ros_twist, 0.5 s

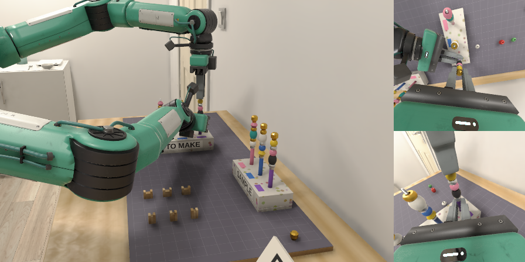R 712 140 84, 50 76 -41, 83 -55 0, 8. L 715 143 182, -1 0 -100, 35 94 0, 15. Base. Camera 497 -869 450, 19 92 -35, 98 -20 0

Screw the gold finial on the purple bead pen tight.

right_twist: {linear: {x: 0.000, y: 0.000, z: 0.000}, angular: {x: 0.00, y: 0.00, z: 0.00}}
right_gripper: {position: 0.000}
left_twist: {linear: {x: 0.000, y: -0.001, z: 0.000}, angular: {x: 0.00, y: 0.00, z: -2.05}}
left_gripper: {position: 0.000}
cmd_vel: {linear: {x: 0.000, y: 0.000}, angular: {z: 0.000}}
